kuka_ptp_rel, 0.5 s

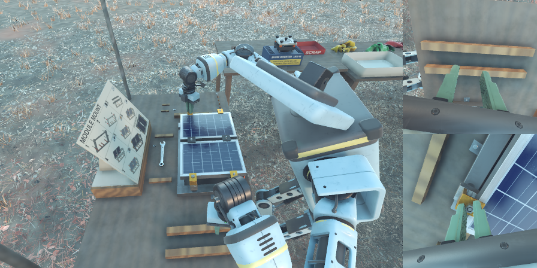R joints 139 48 -115 87 104 -81 163, 567 -334 929, 0 0 -100, -78 62 0, 12. L joints 97 72 -46 132 100 -110 -31, 364 331 989, 1 0 -100, 100 1 1, 34. Torso joints 379. Base. Camera 405 607 1643, 8 -72 -69, -99 -10 0

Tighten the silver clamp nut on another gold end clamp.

R: PTP_REL {A1 -0.87, A2 0.42, A3 2.08, A4 0.27, A5 -1.10, A6 -1.33, A7 -34.59}
R: GRIP(27.1)
L: PTP_REL {A1 0.35, A2 -0.02, A3 0.21, A4 0.01, A5 0.33, A6 -0.25, A7 0.12}
SET_torso({t1 -1.9})
